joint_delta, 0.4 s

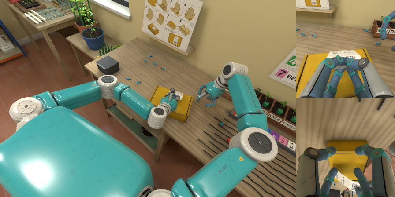R joints 93 52 -70 62 109 -92 -112, 590 -244 150, -4 25 -97, -80 57 18, 52, tips 0 -33 123, 33 0 123, 0 33 123, -32 0 123. L joints 88 2 -71 88 8 -102 -134, 523 -111 147, 94 1 -35, 25 -70 67, 0, tips 0 5 122, 6 0 122, 0 -5 122, -6 0 122. Torso joints 317. Base. Camera 44 -227 733, 53 31 -79, 53 -85 3

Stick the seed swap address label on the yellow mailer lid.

R500500500500500500500501t500499500i500500500m500500500r500500500 L500500500496500504500500t501474478i463500460m502537463r535500463 B500500500
